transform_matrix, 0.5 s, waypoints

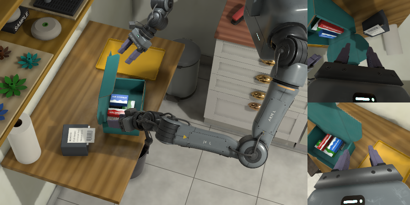R 547 -200 139, 71 26 -65, 36 -93 3, 57. L 618 150 160, 60 -53 -59, 78 55 30, 51. Base. Camera 652 1197 1620, -10 -60 -79, -99 15 1
right matrix: 0.601 0.363 0.712 0.547 0.258 -0.931 0.257 -0.200 0.756 0.029 -0.654 0.139; gripper: 0.057
left matrix: -0.167 0.780 0.603 0.618 0.643 0.550 -0.533 0.150 -0.747 0.299 -0.593 0.160; gripper: 0.051
base: 0.000 0.000 0.000

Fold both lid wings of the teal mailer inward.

right matrix: 0.607 0.366 0.705 0.561 0.240 -0.930 0.276 -0.201 0.757 0.001 -0.653 0.139
left matrix: -0.412 0.769 0.488 0.653 0.505 0.639 -0.581 0.160 -0.758 0.007 -0.652 0.140
